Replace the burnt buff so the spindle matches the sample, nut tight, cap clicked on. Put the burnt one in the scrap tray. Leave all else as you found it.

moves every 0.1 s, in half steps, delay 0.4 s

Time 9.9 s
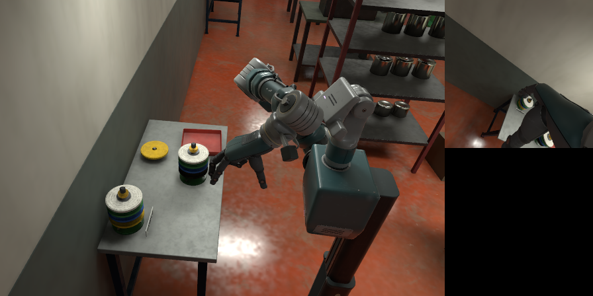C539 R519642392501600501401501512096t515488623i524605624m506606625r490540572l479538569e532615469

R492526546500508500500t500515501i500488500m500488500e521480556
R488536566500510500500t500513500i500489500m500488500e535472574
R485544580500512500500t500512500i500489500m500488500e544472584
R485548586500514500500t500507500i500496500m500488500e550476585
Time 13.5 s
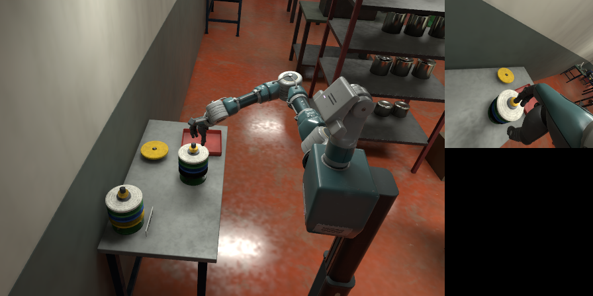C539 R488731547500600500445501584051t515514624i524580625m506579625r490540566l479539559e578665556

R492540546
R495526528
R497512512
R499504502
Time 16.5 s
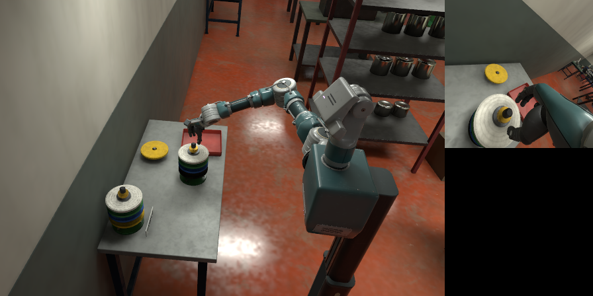C539 R483749571500600500449500586051t515514624i524580625m506579625r490540566l479539559e576673556

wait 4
R500510500t500505500i500495500m500495500
R499520502t500510500i500490500m500490500
R497526501t500512500i500488500m500488500
R496526499t500511500i500488500m500488500
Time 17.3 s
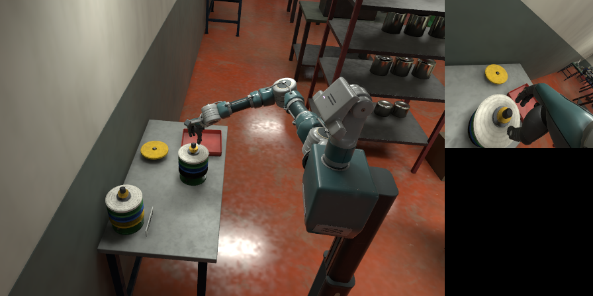C539 R483749571500600501448499585051t515514624i524580625m506579625r490540566l479539559e576673556

R498526499t500510500i500488500m500488500
R497526501t500510500i500492500m500495500
R497524501t500506500i500494500m500494500
R501524498t500504500i500501500m500501500
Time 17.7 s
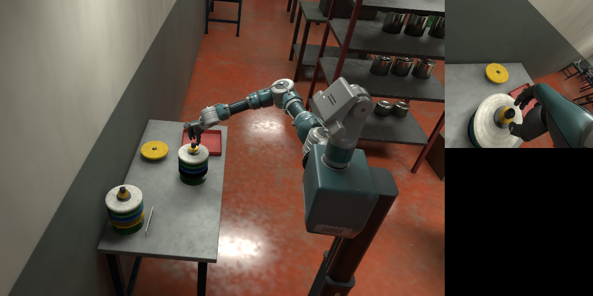C539 R482754572500600501448499585031t515524624i524569626m506569626r490540566l479539559e574674556

R503524497t501507497i499497499m500496498r500501499
R503524497m500497498r500501498l500501499
R503524499t501507498l500501498
Rr500500498
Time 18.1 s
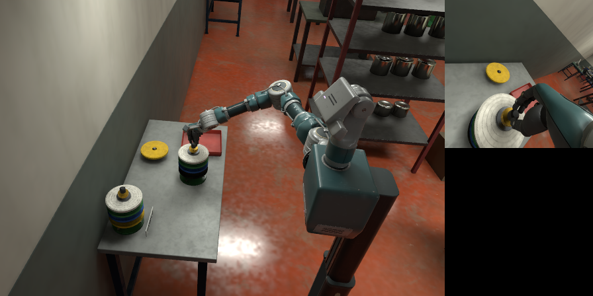C539 R481757572499600501448498585014t515531625i524560625m506560626r490540566l479539559e572675555

hold
R504516495
R503510497
R503504497497502497500
R504498495
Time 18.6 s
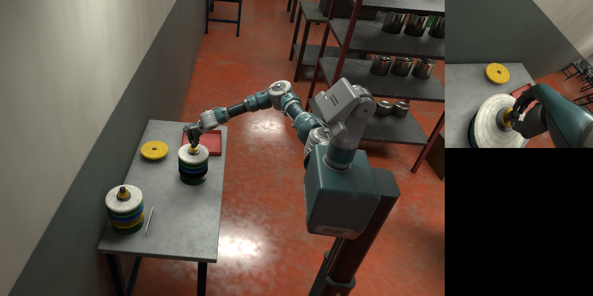C539 R481757573498600501448498585014t514530624i523559624m506559624r490540564l478540558e571675555

R504492495
R504488495
Ri500496499m500496499r500501499l501500499
Rm500495499
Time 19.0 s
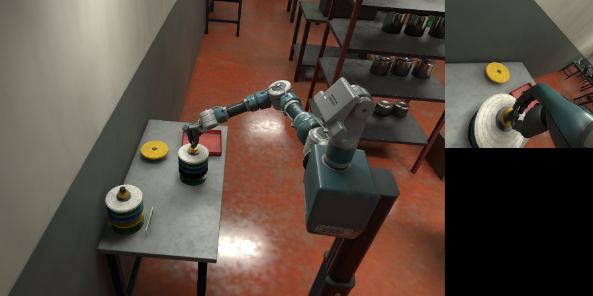C539 R481757573499600500449500586014t514530624i523559625m506560625r490540564l478540557e571675555

R501496496t501503499m500498500r500501498
Rl500500499
Rr500500498
Rl500500499
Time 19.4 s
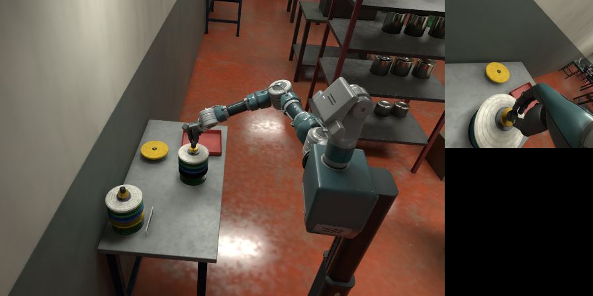C539 R481756572500600500449500586006t515536623i523557624m506558624r490541563l479540557e572675555

R502498494
R504496495
R504496495
Rt500501500i500499500m500498499
Rr500500501
Rt500502499i500499500m500498499
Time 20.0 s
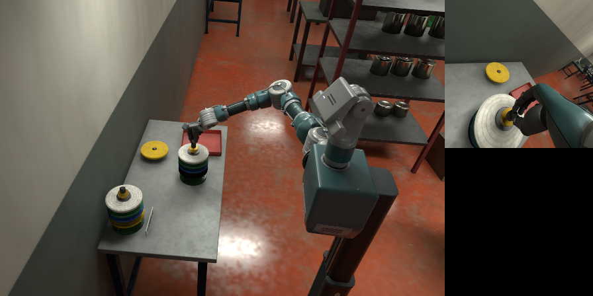C539 R481755572500600500449500586003t516539622i523555624m506557625r490541561l479540555e572675556

Rt500499500i500502500m500501500
Rt499489502i501511502m501511502r500500502l500500502
Rt499478503i500519502m501520502r500499503l500500503
Rt499476502i500519501m500520501r500499503
Ri500516500m500515500r500500502
Rr500500502l500500501
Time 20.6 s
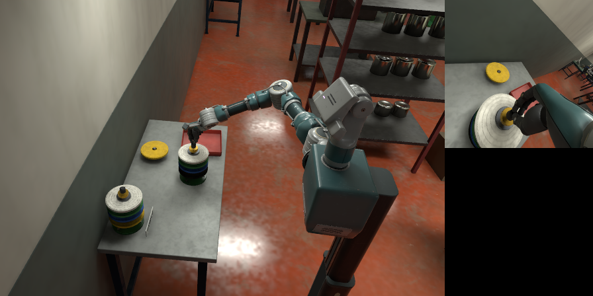C539 R481755572500600500449500586000t516540622i523555624m506555623r490541562l479540555e573675556

hold
Rr500500501
Rl501499501
hold
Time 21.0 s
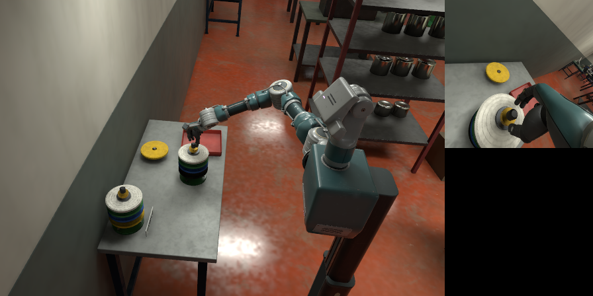C539 R481755572500600500449500586044t515517625i523575626m506577625r490540565l478540558e573675556

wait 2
R501494496
R501484496
R501476496
R503476497
R503482499
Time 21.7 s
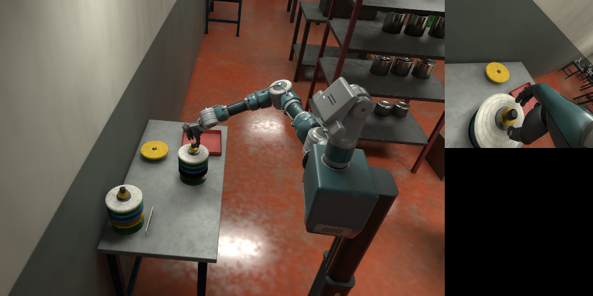C539 R481755572500600500449500586051t515514625i524580626m506580625r490540566l479539560e573675556

R503490499
hold
hold
R501510496t500503500i500497500m500497500
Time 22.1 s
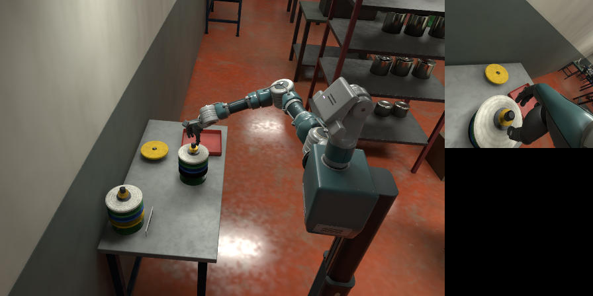C539 R481751572500600500449500586051t515514625i524580626m506580625r490540566l479539560e574674556

R501524498t500509500i500491500m500492500
R501532498t500512500i500488500m500488500e486502498
R501532498t500512500i500487500m500488500
R501526498t500511500i500487500m500488500
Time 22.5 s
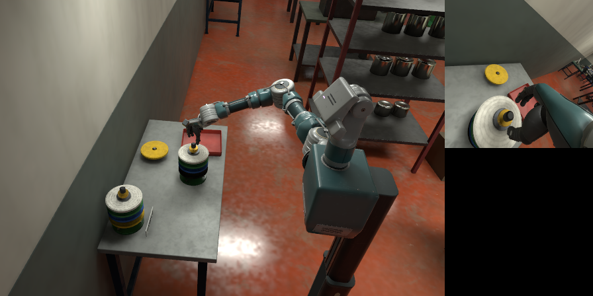C539 R481751572500600500449500586051t515514625i524580626m506580625r490540566l479539560e574674556

R503524497t500511500m500489500
R503514497t500507500i500493500m500495500
R503506497t501505498i499495498m500498498
Rt502518493i498490496m499492495r500500498l500500498
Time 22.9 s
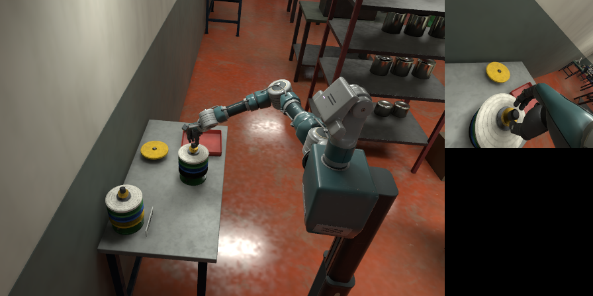C539 R481758572500600500449500586026t515526625i524567626m506567625r490540566l479539560e572674555

Rt503529487i497485493m499486493r500500497
Rt504532485i497483493m499485493l501500497
R503492497t504532486r500500497l501501497
R503486497r500500497
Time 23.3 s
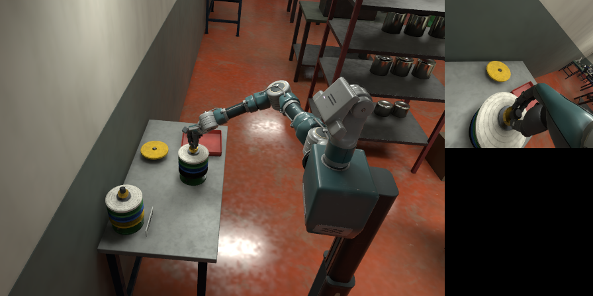C539 R481760572500600500449500586017t515530625i524561626m507562625r490540566l479539560e571675555

R501480496i496483493r500500497l500500498
R501474496r500500497l500500498
R503480497
R501486498r500501497l500501498
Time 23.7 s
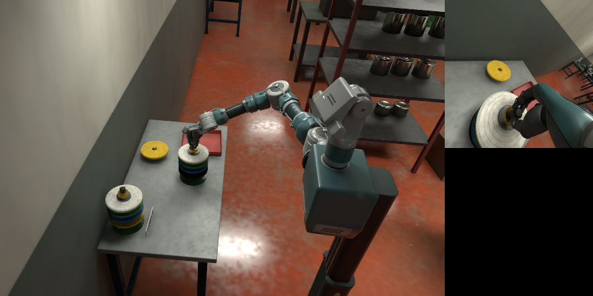C539 R481760572500600500449500586014t516532624i525560625m506561624r490540562l479539556e571675555

R501492498
hold
Rr500501498l500501498
hold
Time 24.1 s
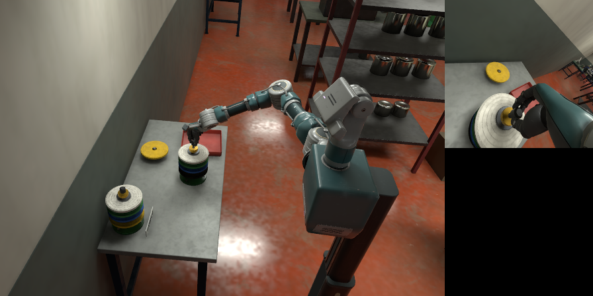C539 R481756572500600500449500586014t515532624i524560625m506561624r490540559l479540554e572675555

R501494496t504528488i497484494m500487494
R501482496t503524490i497486495m500488495r499502499l500501499
R500468489500498500500t503521492i497487496m500490496
R492470460500496500500t502519493i497488496m500491497
R485482429500492500500t502518494i497489496e483492493
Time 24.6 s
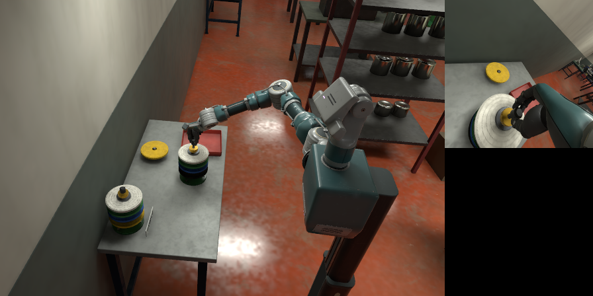C539 R481755572500600500449500586014t515532624i524560625m506561624r490541557l478541551e572674556

R477494407500490500500t502517494m500492497e469492492
R475502397500488500500t502516495i498490497e461496489
R474506393500488500500i498491497e454500486
R476506393500488500500t503516495e451498482
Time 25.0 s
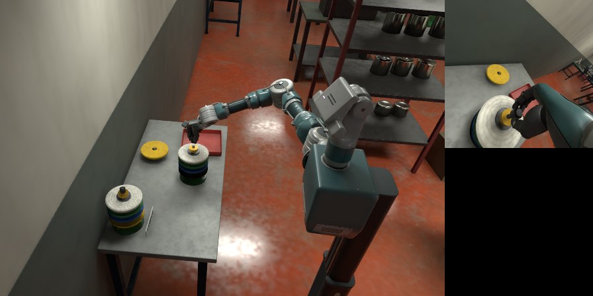C539 R480751569500600500448500585014t515532624i524560626m506562625r490543556l478542551e573673556

R476506393500488500500m499492497
R475508395500488500500t503515495
R475516395498488499500
R478528400498488499500m500493497
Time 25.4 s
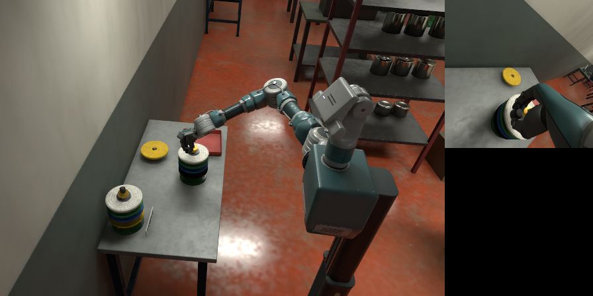C539 R475751548500600500440500580015t514531624i524560626m507562625r490543556l478542551e565672553

R482552415500490500500e443518466
R485574431500492500500
R488590454
R494600472
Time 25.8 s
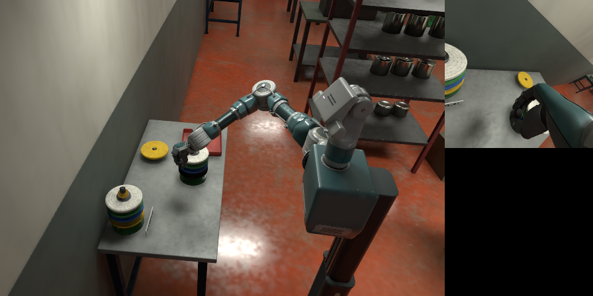C539 R470753525500600500433500575015t515531624i524560626m506561625r490543556l478542551e553673548

R499604482499498502500e471552469
R500604483
R500600485502498501500
R499594487t501515496
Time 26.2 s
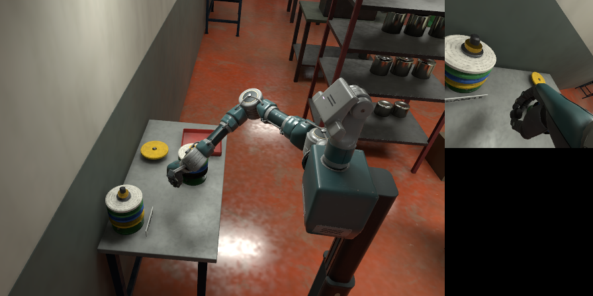C539 R466768510501600500429501571015t515531624i524560626m506561625r490543556l478542551e541680540

R500574489e482548465
R501556492e489532474
R502540494
R501532498
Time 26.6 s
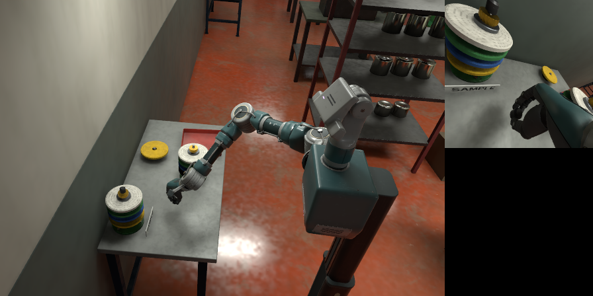C539 R465791507501600500428501570015t515531624i524560626m506561625r490543556l478542551e536693533

R501526498
R501524498
R503514499
hold
